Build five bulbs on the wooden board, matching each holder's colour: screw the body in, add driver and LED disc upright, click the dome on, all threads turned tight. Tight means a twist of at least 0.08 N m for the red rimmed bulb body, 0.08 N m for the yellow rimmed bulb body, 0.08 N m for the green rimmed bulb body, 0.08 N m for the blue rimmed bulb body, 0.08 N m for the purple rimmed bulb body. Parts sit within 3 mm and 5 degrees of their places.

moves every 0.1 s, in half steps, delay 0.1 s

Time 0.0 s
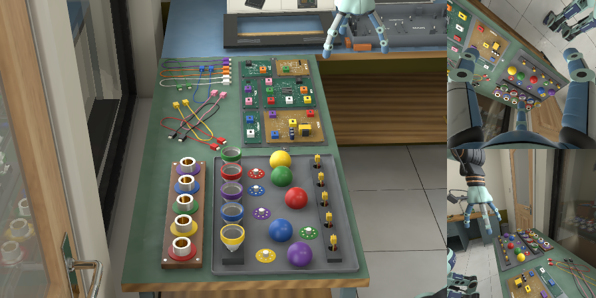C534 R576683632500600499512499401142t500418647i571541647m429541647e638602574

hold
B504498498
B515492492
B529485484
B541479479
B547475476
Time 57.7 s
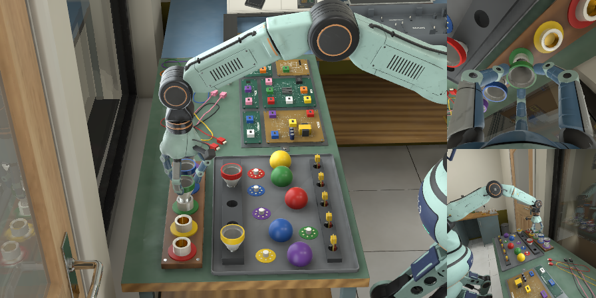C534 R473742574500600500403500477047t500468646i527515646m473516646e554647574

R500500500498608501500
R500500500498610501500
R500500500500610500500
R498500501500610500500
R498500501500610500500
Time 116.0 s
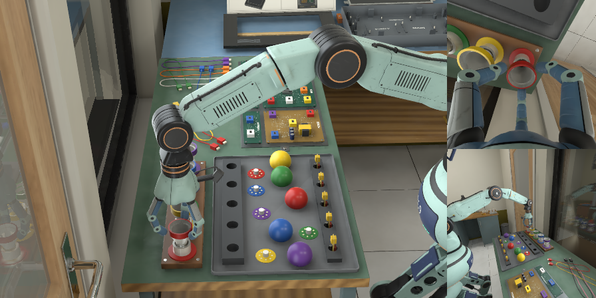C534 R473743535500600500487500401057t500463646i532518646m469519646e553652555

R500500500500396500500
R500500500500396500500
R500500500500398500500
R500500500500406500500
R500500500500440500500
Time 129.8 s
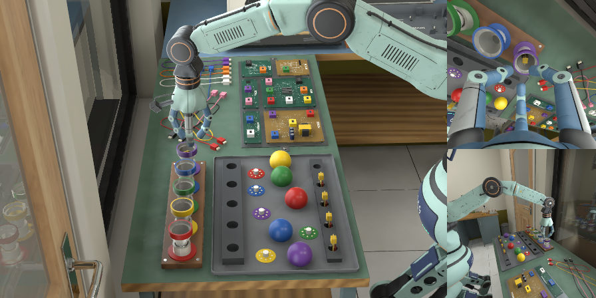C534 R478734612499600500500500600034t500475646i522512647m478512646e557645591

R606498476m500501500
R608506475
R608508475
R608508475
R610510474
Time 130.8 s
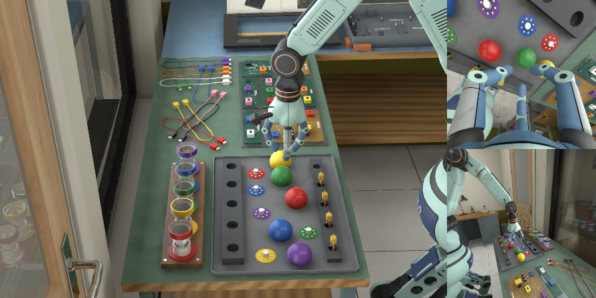C534 R538738598499600501501499600036t500474647i523513646m478513646e591609582

R597526476
R569532483
R539536491
R514524496
hold
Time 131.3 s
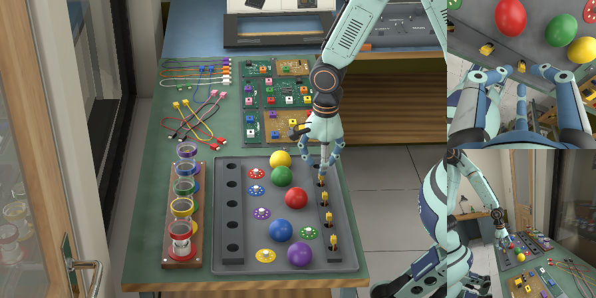C534 R557745594499600501501499600036t500474647i523513646m478513646e597605580

hold
hold
R500516500t500506500i496498500m504498500
R500532500
R500530500t500506500i496498500m504498500
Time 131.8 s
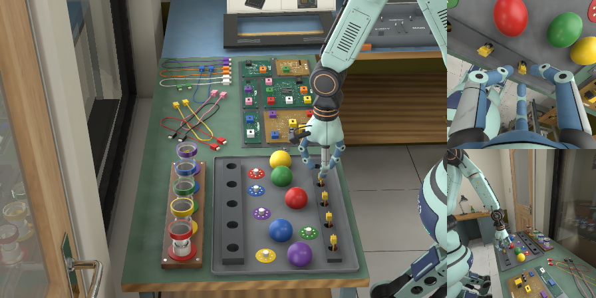C534 R557749593500600500501500600029t500479647i520511647m480512646e593608581

R500518500t500506500i496498500m504498500
R500510500t500506500i496498500m504498500
Rt500506500i496498500m504497500
Rt500506500i496498500m504497500
Rt500506500i496498500m504497500
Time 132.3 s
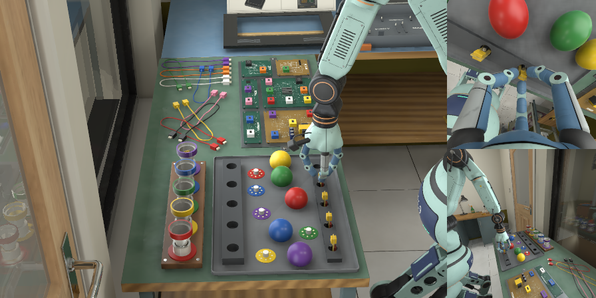C534 R557752593500600500501500600017t500487647i516509647m485509647e590609582

Rt500506500i496497500m504498500
Rt500506500i495497500m504498500
Rt500502499i498499499m502499499
Rt500505496i494497496m506496496
R501498502t500508495i490495494m510494494
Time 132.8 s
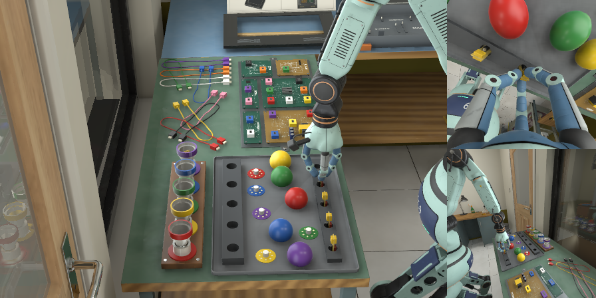C534 R557752593500600500501500600009t500492647i513507647m487507647e590609582

R501480502t500508495i489494493m511493493
R493462500
R461452500m511494494
R426448499i490495495
R403454500499500498500
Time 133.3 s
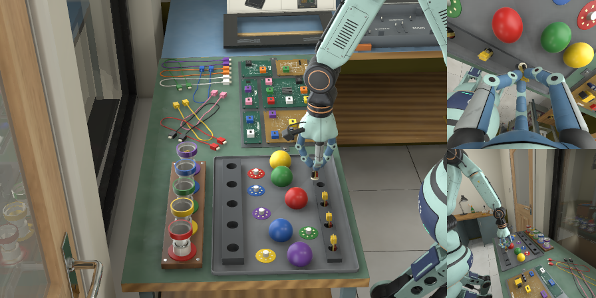C534 R551743594499600500501500600006t500493646i512506646m488506646e595606580

R396462500
R394470501
R394472501
R393472499
R393474499
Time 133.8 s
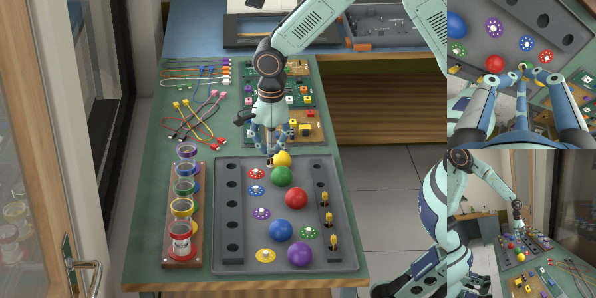C534 R519733594501600500500500600007t500493646i512507646m488506646e584613580

R394476501
R393476502
R392478500
R391480499
R389484500
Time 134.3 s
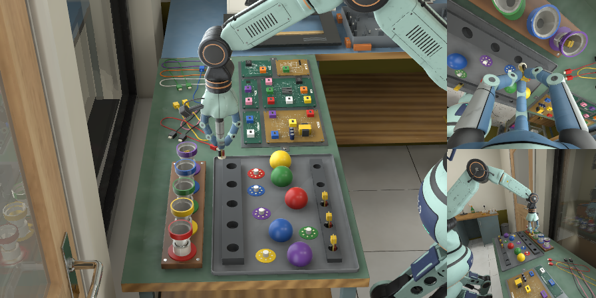C534 R489727594501600500500500600007t500493646i512507646m488506646e567628582

R394494501
R428514503
R463532500
R487544501
R496550500
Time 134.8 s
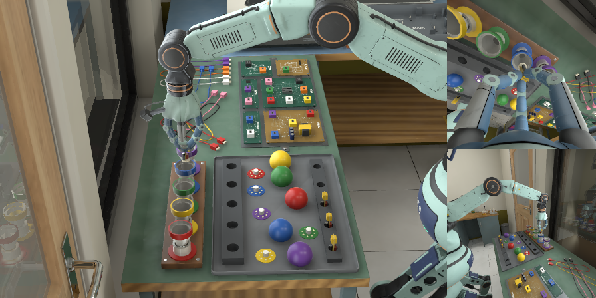C534 R473730594501600500500500600007t500493646i512507646m488506646e556643583

R498546501t500506497i489496494
R500538500
R500526500
R500516500
R502508499
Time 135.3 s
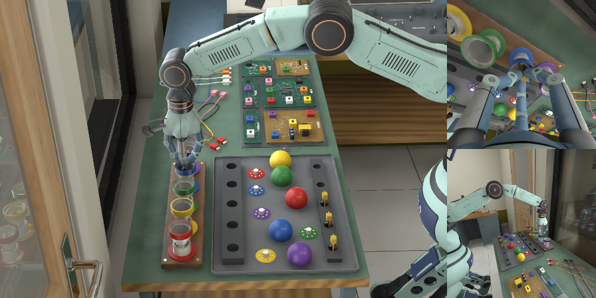C534 R473741594500600500500500600007t500493646i511507646m488506646e554648583

hold
R500500500
hold
Rt500505498i492497496m509496496
R500498500t500502499i497499499m503499499
